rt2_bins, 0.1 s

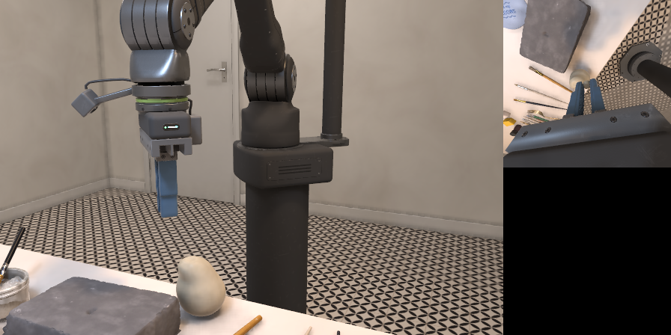R 379 543 880, 0 0 -100, 0 -100 0, 14. Camera 468 1116 1053, -33 -92 -22, -94 34 -1

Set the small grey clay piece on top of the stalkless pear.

0 123 136 127 128 128 128 225
